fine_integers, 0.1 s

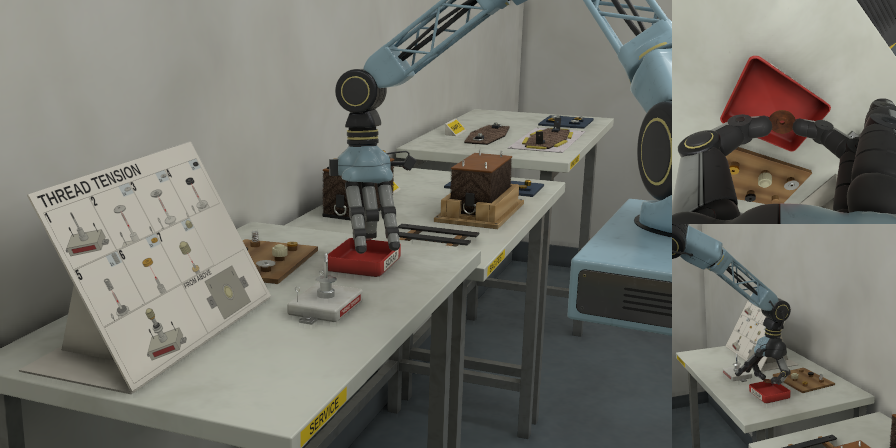R 675 -238 58, -8 8 -99, -59 80 11, 25, tips 0 -27 158, 30 115 165, 0 21 160, -30 111 167. Camera -93 1389 578, 44 -86 -27, -89 -46 0
67507,-23781,5751,9735,-29264,-1594,2511,0,-2726,15793,3034,11498,16530,0,2115,15964,-3034,11059,16740

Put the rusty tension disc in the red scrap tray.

67603,-23889,4768,10100,-29137,-1538,1023,0,-2480,15671,3034,11621,16461,0,1619,15744,-3034,11025,16762
